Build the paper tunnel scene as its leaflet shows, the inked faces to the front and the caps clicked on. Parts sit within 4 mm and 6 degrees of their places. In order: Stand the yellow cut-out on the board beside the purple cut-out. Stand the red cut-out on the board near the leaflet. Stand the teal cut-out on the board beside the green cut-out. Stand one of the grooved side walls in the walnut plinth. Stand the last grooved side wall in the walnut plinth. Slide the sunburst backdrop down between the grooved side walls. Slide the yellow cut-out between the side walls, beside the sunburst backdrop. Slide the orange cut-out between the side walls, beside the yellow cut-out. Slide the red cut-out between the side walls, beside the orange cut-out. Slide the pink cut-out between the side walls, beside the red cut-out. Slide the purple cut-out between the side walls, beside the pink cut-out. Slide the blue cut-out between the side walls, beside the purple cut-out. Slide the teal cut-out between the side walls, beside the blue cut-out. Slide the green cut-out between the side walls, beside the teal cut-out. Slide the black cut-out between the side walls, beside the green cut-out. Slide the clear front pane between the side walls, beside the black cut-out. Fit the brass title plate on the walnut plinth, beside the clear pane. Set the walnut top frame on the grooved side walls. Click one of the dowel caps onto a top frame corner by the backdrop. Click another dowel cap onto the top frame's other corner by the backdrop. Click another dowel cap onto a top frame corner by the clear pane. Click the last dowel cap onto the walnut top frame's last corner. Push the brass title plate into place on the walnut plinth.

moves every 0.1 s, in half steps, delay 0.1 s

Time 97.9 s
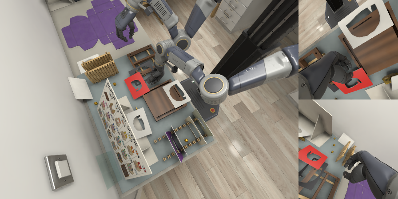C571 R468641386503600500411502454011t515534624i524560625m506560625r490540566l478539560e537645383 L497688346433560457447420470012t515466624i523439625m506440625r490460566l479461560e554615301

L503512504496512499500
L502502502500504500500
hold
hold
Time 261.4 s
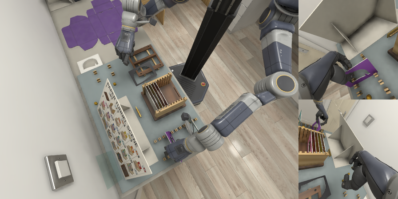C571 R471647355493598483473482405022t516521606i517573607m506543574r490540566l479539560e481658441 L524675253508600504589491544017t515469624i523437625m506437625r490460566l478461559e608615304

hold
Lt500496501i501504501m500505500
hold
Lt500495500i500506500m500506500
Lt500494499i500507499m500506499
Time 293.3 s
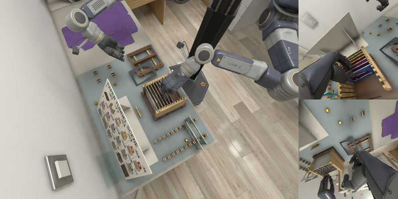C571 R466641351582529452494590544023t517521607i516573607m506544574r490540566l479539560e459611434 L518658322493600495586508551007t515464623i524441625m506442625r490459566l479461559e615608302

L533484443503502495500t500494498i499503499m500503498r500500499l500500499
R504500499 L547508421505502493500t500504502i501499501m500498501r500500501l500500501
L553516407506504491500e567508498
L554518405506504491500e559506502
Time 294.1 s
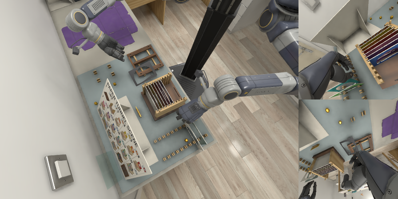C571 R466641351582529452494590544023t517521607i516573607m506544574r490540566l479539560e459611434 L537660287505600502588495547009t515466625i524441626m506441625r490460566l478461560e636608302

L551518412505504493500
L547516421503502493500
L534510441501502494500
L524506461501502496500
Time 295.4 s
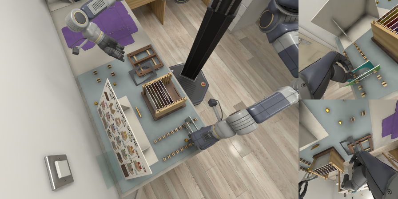C571 R466641351582529452494590544023t517521607i516573607m506544574r490540566l479539560e459611434 L550669266511599506589487544009t515466625i524441626m506441625r490460566l478461560e640614303

L505522503
hold
L502502502
hold
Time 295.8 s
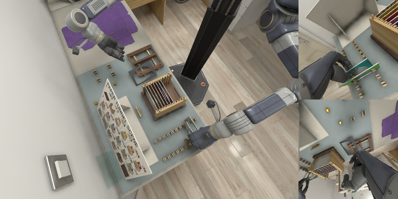C571 R466641351582529452494590544023t517521607i516573607m506544574r490540566l479539560e459611434 L550674266511599506589487544009t515466625i524441626m506441625r490460566l478461560e641616303

hold
Lt500494500i500506500m500505500
hold
Lt500494500i499507500m500505500
Lt500498499i499502499m500501499
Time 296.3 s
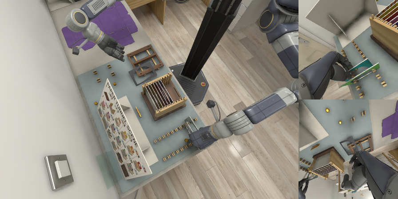C571 R466641351582529452494590544023t517521607i516573607m506544574r490540566l479539560e459611434 L550674266511599506589487544001t515461625i524446626m506445626r490460566l478461560e641616303

Lt501489495i498506497m500504497r500500498l501500499
Lt502479491i498509495m499509495r500500497l501500497
Lt503475489i497512495m499511495
Lm499511495r500500497l501499497
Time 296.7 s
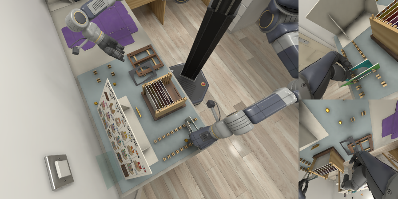C571 R466641351582529452494590544023t517521607i516573607m506544574r490540566l479539560e459611434 L550674266511599506589487544000t515459624i524447625m506447624r490460564l479461558e641616303

Lm499511494r500500497l501499497
L502490502r500500497
L500474500r500500497l500500498
L498452500
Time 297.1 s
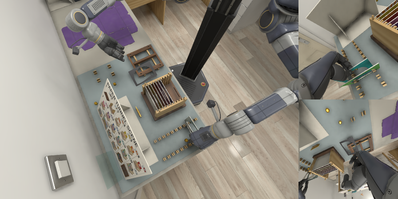C571 R466641351582529452494590544023t517521607i516573607m506544574r490540566l479539560e459611434 L550672266511599506589487544000t515459624i523447625m505447624r490460561l479460555e641616303

L496434503r500499497l500500498e493462495
L490418510
L475408521
L465402531500500502500m500510495r500499499l500499499
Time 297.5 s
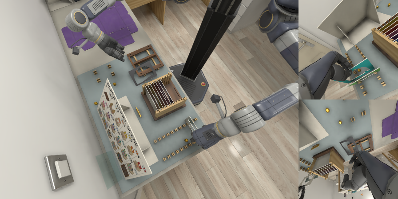C571 R466641351582529452494590544023t517521607i516573607m506544574r490540566l479539560e459611434 L548657267511599506589488544000t515458624i523447625m505447624r490459558l479460552e640609302

L460398536498500502500e467444498
L458398540e462438501
L459398542t503477490r500499499l500499499e458442503
L458402548500500502500e456450506
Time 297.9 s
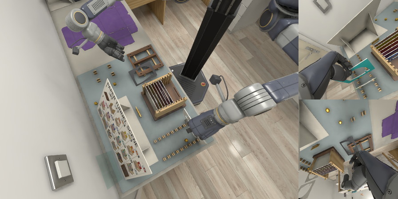C571 R466641351582529452494590544023t517521607i516573607m506544574r490540566l479539560e459611434 L539635275510599505589489544000t515458624i523447626m505447625r490458557l478459552e633597302

L455408555499500504500e459452509
L455422569497500505500e461456511
L458436585497502507500e470460512
L458448595497502509500
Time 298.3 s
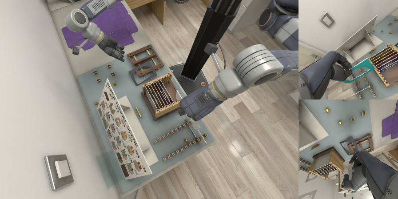C571 R466641351582529452494590544023t517521607i516573607m506544574r490540566l479539560e459611434 L529617288507600503589492544000t515458624i523447626m505447625r490458556l478458551e625586304

L456452597497500509500e459486507
L456450597495500507500e440506505
L456450597495500507500e435502510
L465470589497500507500e443510508
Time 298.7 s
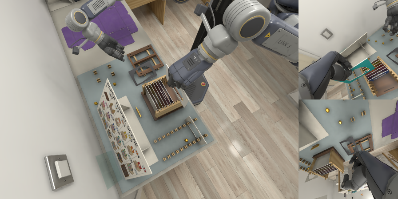C571 R466641351582529452494590544023t517521607i516573607m506544574r490540566l479539560e459611434 L519606309501600500590499544000t515458624i523447626m505447625r490458556l478458551e616582306

L480502579497502509500e462518503
L500544555
L521582527499500504500t502478490i498513494
L534600508
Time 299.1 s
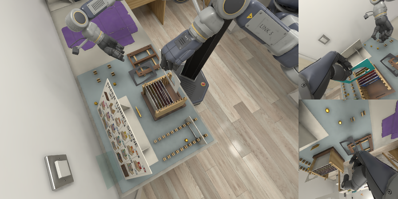C571 R465641351582529452494590544023t517521607i516573607m506544574r490540566l479539560e459611434 L515610323497600498590504543000t515458624i523447626m505447625r490458556l478458551e608585306

L535600502498500502500e543554480
L527584501i496511495m500511494e532540488
L517564503e519534493
L509540503e508522497
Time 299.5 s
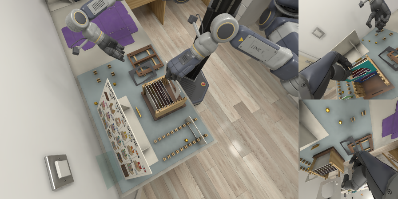C571 R466641351582529452494590544023t517521607i516573607m506544574r490540566l479539560e459611434 L521630324495600497590505544000t515459624i525448625m507447625r490458556l478458551e616596302

L504516501
hold
hold
L505500503496492503500
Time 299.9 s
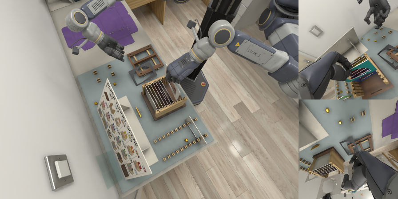C571 R466641351582529452494590544023t517521607i516573607m506544574r490540566l479539560e459611434 L521634324495600497590505544000t515459624i524448625m507447625r490458556l478458551e617599302

L505504503493484505500
L503512506492488503500
L505520503496494501500
L504516501
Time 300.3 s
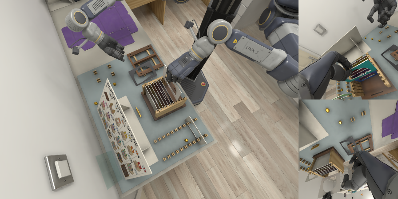C571 R466641351582529452494590544023t517521607i516573607m506544574r490540566l479539560e459611434 L521636324494600493586509550000t515459624i524448625m507447625r490458556l478458551e616598302

hold
hold
hold
L504506501
L504516499498498502500
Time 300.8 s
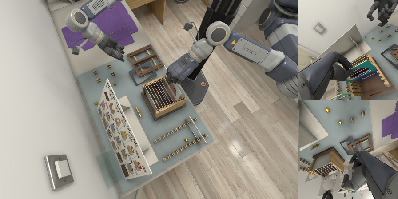C571 R466641351582529452494590544023t517521607i516573607m506544574r490540566l479539560e459611434 L521638324494600493586509551000t515459624i524448625m507447625r490458556l478458551e616599302

L504520499
L502518502
L502518502
L502518502t503477490e500504500
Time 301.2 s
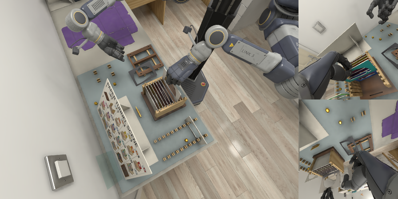C571 R466641351582529452494590544023t517521607i516573607m506544574r490540566l479539560e459611434 L521642324493599492585510552000t515459624i524448625m507447625r490458556l478458551e616602302

L504512501
hold
hold
hold
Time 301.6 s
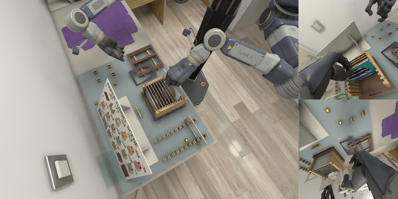C571 R466641351582529452494590544023t517521607i516573607m506544574r490540566l479539560e459611434 L522644324493599492585510551000t515459624i524448625m507447625r490458556l478458551e616602302

L502518502
L502540502
L502552502
Re499500494 L502554500e500526500
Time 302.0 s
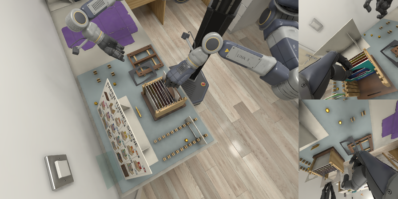C571 R466641351582529452494590544023t517521607i516573607m506544574r490540566l479539560e459611434 L521650324493599492585510551000t515459624i524448625m507447625r490458556l478458551e616605302

L502550500500502500500
L502544500
L502536502500500500500t504477489i497510495m498512493
L502528502
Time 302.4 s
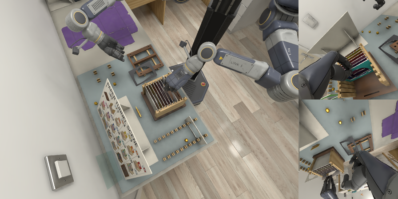C571 R466641351582529452494590544023t517521607i516573607m506544574r490540566l479539560e459611434 L521661324493599492586510551000t515459624i524448625m507447625r490458556l478458551e617611302

L502514502
L502504502
hold
hold
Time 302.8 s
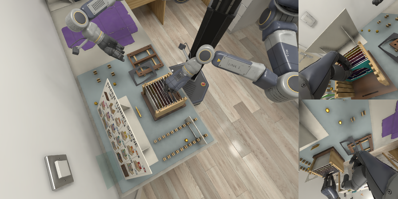C571 R466641351582529452494590544023t517521607i516573607m506544574r490540566l479539560e459611434 L521664324493599492586510551000t515459624i525448625m506447625r490458556l478458551e617613302

Lt503483493i497508497m499509495
L502494500t501494498i499503499m500503498
L502476502t500501500i500499500m500499500
L506456501t500502500i501498500m500498500e502470498
L511446492t500503500i500497500m500497500
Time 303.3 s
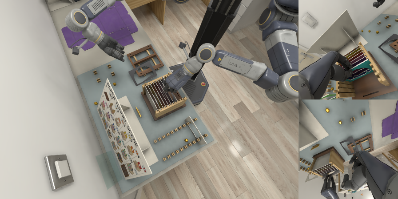C571 R466641351582529452494590544023t517521607i516573607m506544574r490540566l479539560e459611434 L521661324493599493586510551000t515460624i525446625m507445625r490458556l478458551e617612302

L518446476t500504500i500496500m500496500
L536454451502502498500t500506500i500493500m500494500r500500503l500501504
Re499500494 L552464428503504495500t500505500i499494500r500501504l500501503e577484498
Re499500494 L560476412506504497500t500504500r500500505l501502506e586492503
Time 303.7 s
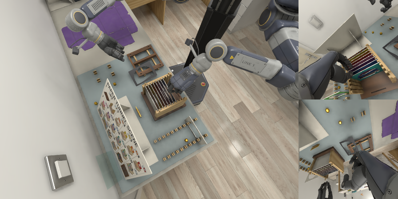C571 R465641351582529452494590544023t517521607i516573607m506544574r490540566l479539560e459611434 L527650316494600493586508550011t515466624i525441625m507439625r490458558l478459553e623606301

L561488408506502497500r500501505l501501503e582504506
L563504408504502497500r499500503l500500503e575516511
L561518412504504497500r500500502l500500502e563520513
L560532414503504495500r500500502e555530515
